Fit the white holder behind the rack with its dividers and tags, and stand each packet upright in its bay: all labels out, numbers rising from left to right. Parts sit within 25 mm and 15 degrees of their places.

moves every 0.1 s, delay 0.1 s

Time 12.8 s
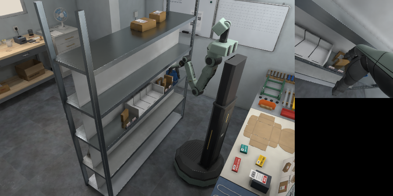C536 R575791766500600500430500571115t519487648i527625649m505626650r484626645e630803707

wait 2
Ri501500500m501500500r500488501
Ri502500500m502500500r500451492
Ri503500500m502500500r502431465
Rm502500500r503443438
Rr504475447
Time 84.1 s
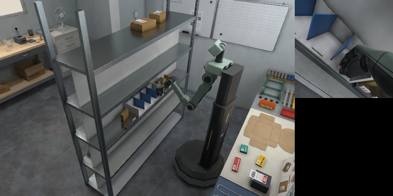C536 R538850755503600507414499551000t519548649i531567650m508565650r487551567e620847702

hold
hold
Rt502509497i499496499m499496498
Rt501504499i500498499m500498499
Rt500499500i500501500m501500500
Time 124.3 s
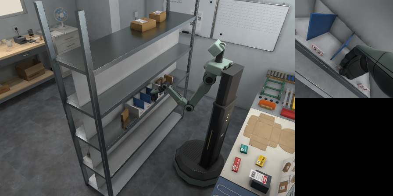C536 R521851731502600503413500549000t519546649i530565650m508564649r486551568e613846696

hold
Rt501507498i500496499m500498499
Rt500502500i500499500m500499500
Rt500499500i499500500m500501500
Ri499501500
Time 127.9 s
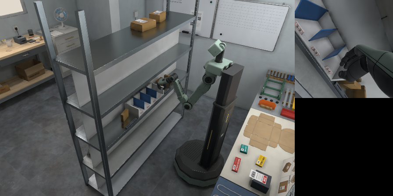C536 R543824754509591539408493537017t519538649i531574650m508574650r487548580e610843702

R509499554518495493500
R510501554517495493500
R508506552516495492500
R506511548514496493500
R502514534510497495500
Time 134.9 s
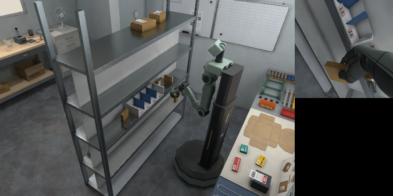C536 R584860761519592535405508530022t519536648i531577650m508577650r486551567e648852682

R500498499
R500495500e499496501
R500491500e499490501
R500486500e500485500
R500482500e500481500
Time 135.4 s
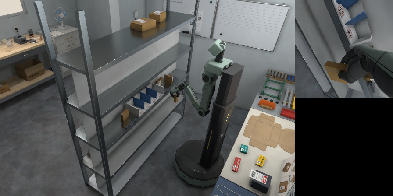C536 R584858761519592535405508530022t519536648i531577650m508577650r486551567e648850683

R500478500e499479501
R500475500t500516496e498479503
R500476500e498480503
R500479500e499481501
R500480500e499481501
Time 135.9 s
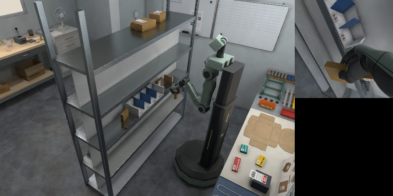C536 R584846761519592535405508530022t519536648i531576650m508577650r486551567e647839683

R500481500e500480500
R500481500e500480500
R500481500e500480500
R500480500e500480500
R500480499e500480500
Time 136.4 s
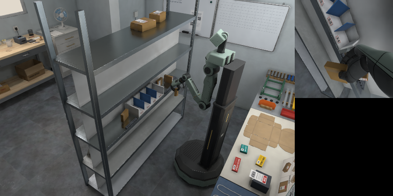C536 R584835761519592535405508530022t519536648i530576650m508577650r486551567e647829683

R500479499e499480501
R500480500e500480501
R500481500e500480500
R500481500e500480500
R500481500e500480500
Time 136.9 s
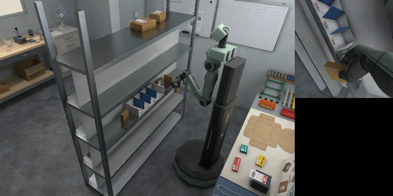C536 R584824761519592535405508530022t519536648i530576650m508577650r486551567e647818683

R500480500e500480500
R500480500e500480500
R500480500e500480500
R500481500e500480500
R500480500e500480500
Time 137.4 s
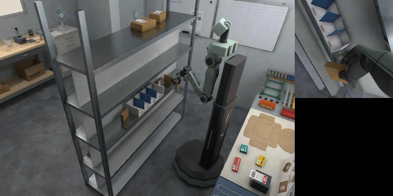C536 R584813761519592535405508530022t519536648i530576650m508577650r486551567e647807683

R500479500e500480500
R500480500e500480500
R500481500e500480500
R500482500e501480499
R500486500e503480497
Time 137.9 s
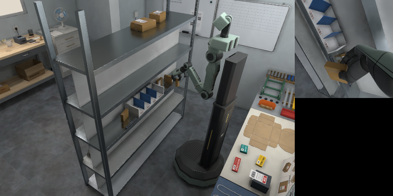C536 R584802761519592535405508530022t519536648i530576650m508577650r486551567e647796683

R501491500e502485497
R500495500e501494499
hold
R500499500
hold
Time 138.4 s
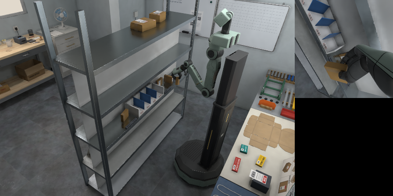C536 R584798761519592535405508530022t519536648i530576650m508577650r486551567e648789682

Rt502516495
hold
R496492502501501499500
R490482507502503498500
R487468511504506497500
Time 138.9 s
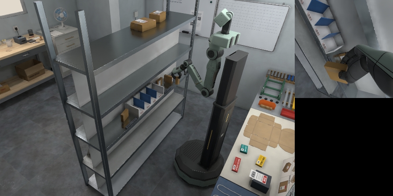C536 R583795762520591536406509532022t519536648i531576650m508577650r486551567e647790683

R487454513507508495500
R488445514510509495500
R489443515512510495500
R488443517514511495500
R486444519515512495500
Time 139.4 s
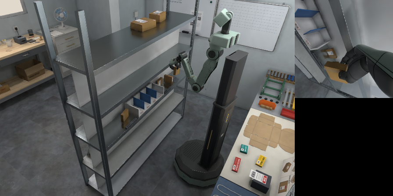C536 R577768770534582546413509548022t519536648i531576650m508577650r486551567e627786700

R482447521514514494500
R477452523511515494500
R469461525509514495500
R461472527507512496500
R455482526505511497500
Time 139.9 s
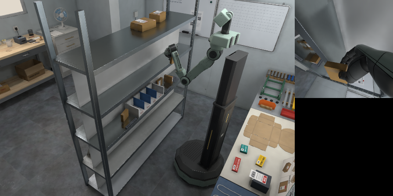C536 R565742783554568550430504571022t519536648i531576650m508577650r486551567e599773712

R452489524504509499500
R454495519504506500500
R465501509503504500500
R477504501502502500500
R490503499
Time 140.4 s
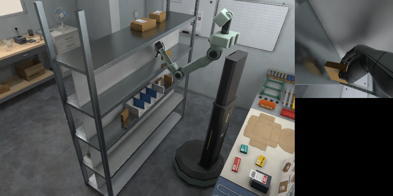C536 R543738791563564544441502581022t519536648i531576650m508577650r486551567e581759717

R498500500501500501500
hold
hold
R500501500500499500500
hold
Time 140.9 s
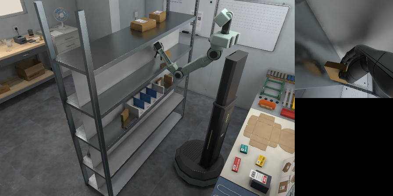C536 R541739791562564545442500581022t519536648i531576650m508577650r486551567e581758716

R494502495501500500500
R486504488502501500500
R478506483
R474507480502500499500
R476507482
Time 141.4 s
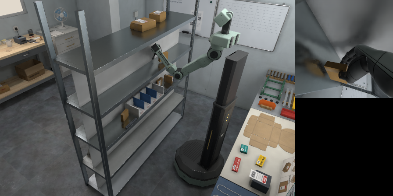C536 R534741786563563546442499581022t519536648i531576650m508577650r486551567e579758713

R481508486
R490508492
R498509497
R501507500
hold
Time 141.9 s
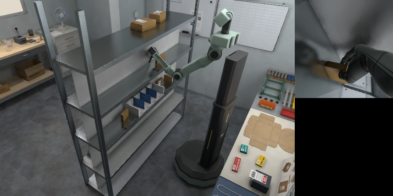C536 R527745781563562547442498581022t519536648i530576650m508577650r486551567e576757708

hold
Rt502510498i500495499m499495499
R499502500t500502500i500499500m500499500
Rt500499500i500501500m500501500
R499501500
Rt501500500i500501500m500501500
R498498499t501500500i500501500m500501500
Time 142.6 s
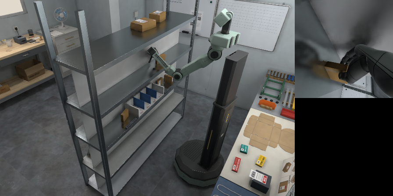C536 R527746781563562546442498581025t518534648i531578650m508578650r486551567e576757708

R493493495t501496500i500504500m500504500
R487486490t501492500i500508500m500507500r500498505
R482481486t501490500i500510500m500509500r500499506
R482481486t500494500r500499506
R489487492t500497500r500499506
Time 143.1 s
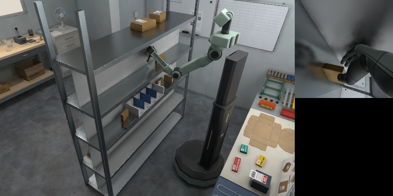C536 R522740777563562546442499581041t519526649i531586650m508586650r487550572e571752707

Rr500499506
R501500501r500499504
hold
R500500500r500500501
hold
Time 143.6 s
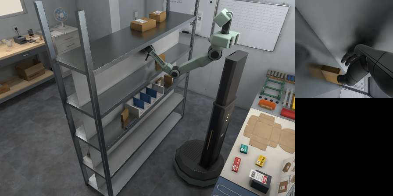C536 R519737775563562546442498581047t519523649i531589650m508589650r487548579e569749706

R499500499
hold
R500500500
hold
hold
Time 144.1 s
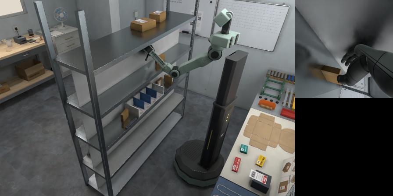C536 R519737774563562546442498581047t519523649i531589650m508589650r487549580e569749706

R510497492501502503500
R522496484503504507500
R533500475506508513500
R542507470507513519500
R546520476507517524500
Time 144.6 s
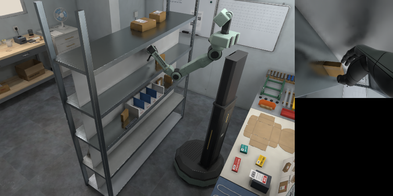C536 R527737768558567546448488584047t519523649i531589650m508589650r487549580e573756702

R548532487507519526500
R550537500506519525500
R552537509504518524500
R553537513502517524500
R553537515500517523500
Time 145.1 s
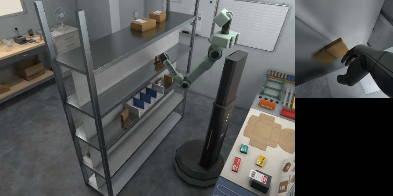C536 R552754763535585539490462592047t519523649i531589650m508589650r487549580e598776697

R553537516499518523500
R552537516498519524500
R552537515497520524500
R551537513495522525500
R549536511494524524500
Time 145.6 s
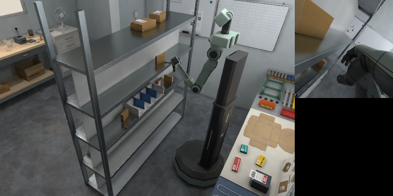C536 R580775771503595530538471588047t519523649i531589650m508589650r487549580e626787695

R548536509493525523500
R546534507493525521500
R546532506493525519500
R544530505493525517500
R543529504494525514500
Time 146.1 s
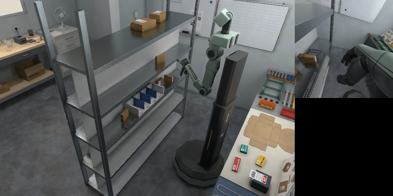C536 R605794775472593523579508561047t519523649i531589650m508589650r487549580e644790687

R540526503494522512500
R534522502495518510500
R524515501497512506500
R511507500499506501500
hold
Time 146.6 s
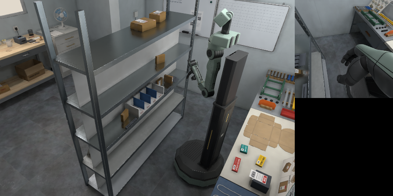C536 R624807777460588526590533527047t519523649i531589650m508589650r487549580e649789680

R499500501500500499500
hold
R500500500
hold
hold
hold
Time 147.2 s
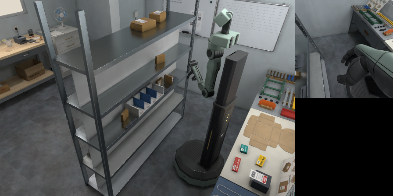C536 R624807777461588526591532526047t519523649i531589650m508589650r487549580e649789680

hold
B500500501
R501500501 B500500504
B500500508
B501500512
B501500517
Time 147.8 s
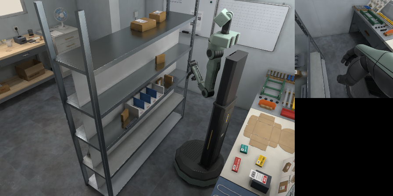C536 R623807777461588526591532527047t519523649i531589650m508589650r487549580e648790680

B501500522
R499500499 B501500526
B502500529
B502500533
B502500537
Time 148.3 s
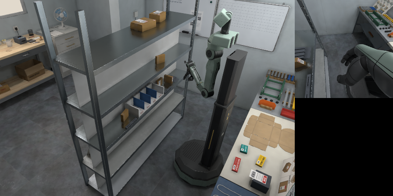C536 R612807773458588522588532536047t519523649i531589650m508589650r487549580e647789679

B502500541
B502500545
B502500548
B503500551
B503500554
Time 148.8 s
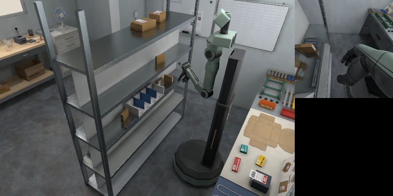C536 R595807764455588515580532550047t519523649i531589650m508589650r487549580e645789678

R499500500 B503500556
B503500559
B503500561
B503500563
B504500565
